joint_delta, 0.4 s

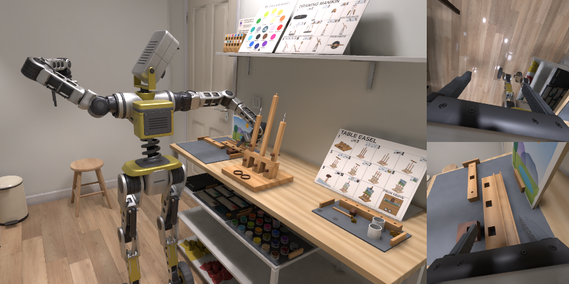R joints 104 84 108 80 -82 -104 18, -5 -624 67, 75 -2 -66, -3 -100 0, 90. L joints -20 127 35 105 125 -90 32, 382 314 329, 0 0 -100, 0 -100 0, 110. Torso joints 464. Base. Camera -1375 502 612, 80 -52 -29, -54 -84 3

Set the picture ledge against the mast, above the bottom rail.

R502505503490504508508500
